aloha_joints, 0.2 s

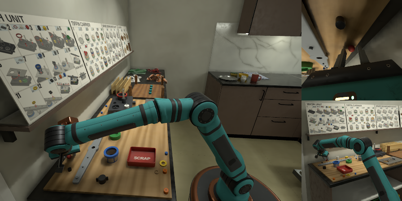R joints -14 29 73 -35 73 86, 966 97 31, 25 -50 -83, 89 46 0, 35. Camera 575 646 579, 1 -91 -42, -100 -2 2
[-0.241, 0.499, 1.279, -0.610, 1.269, 1.498, 0.32]

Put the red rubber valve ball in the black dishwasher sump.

[-0.241, 0.500, 1.276, -0.610, 1.272, 1.497, 0.09]
